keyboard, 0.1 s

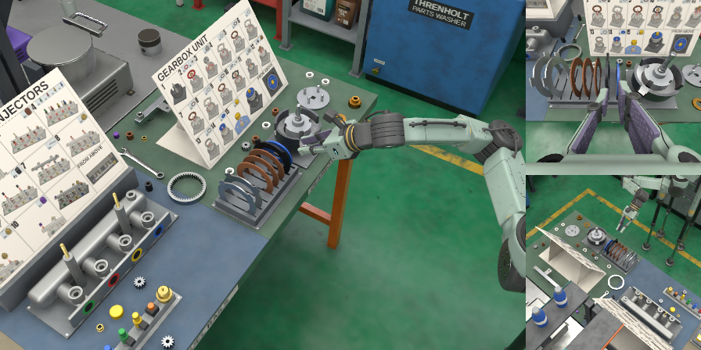R 99 997 927, -64 64 41, 54 0 84, 15. Base. Camera 1143, -1 77 64, 100 1 0

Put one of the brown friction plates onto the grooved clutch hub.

> a4 f2 s2 x1
